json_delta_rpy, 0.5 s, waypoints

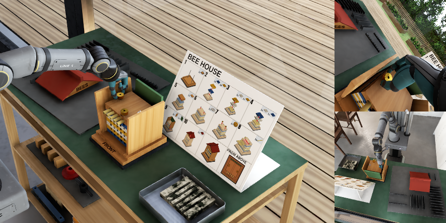R 578 -15 171, -1 -1 -100, 96 29 -1, 15, tips 14 20 104, 14 59 105, 5 37 55. Base. Camera -164 -1167 1131, 51 61 -60, 78 -63 1

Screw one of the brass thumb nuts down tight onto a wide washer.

{"arm": {"position": {"x": 2.2, "y": -0.2, "z": 2.3}, "rotation": {"roll": 0.9, "pitch": -0.9, "yaw": 40.3}, "grip": 0.19, "thumb": {"thumb_x": -1.3, "thumb_y": -2.3, "thumb_z": 0.1}, "index": {"index_x": -1.5, "index_y": -2.7, "index_z": 0.0}, "middle": {"middle_x": 0.0, "middle_y": -0.7, "middle_z": 6.7}}, "base": {"forward": 0.2, "left": 0.0, "turn_left": 0.0}}
